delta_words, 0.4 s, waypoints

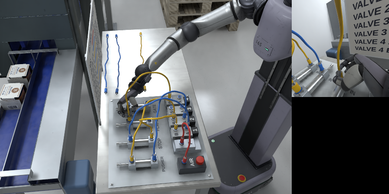R -70 821 662, 21 52 -83, -97 -1 -26, 0, tips 16 30 89, 16 46 91, 5 36 54, -8 34 49. Base. Camera 893, -1 73 69, 100 1 0

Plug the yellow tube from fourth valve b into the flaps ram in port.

R right 1 down 14 away 2 tipaway 1t500507497i501493496m500501499r500501498 B500500500
